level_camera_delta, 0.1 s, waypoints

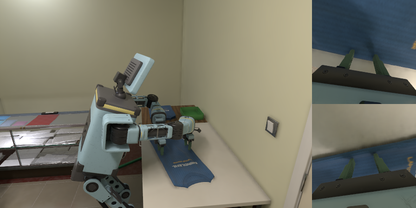R 234 841 1334, 0 100 1, 29 1 -96, 56. L 22 839 1266, 0 100 -1, 29 -1 -96, 56. Base. Camera 875, 0 34 94, 100 1 0

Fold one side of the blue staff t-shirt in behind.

R499516503499499500500 L500517502500500500500 B501500500
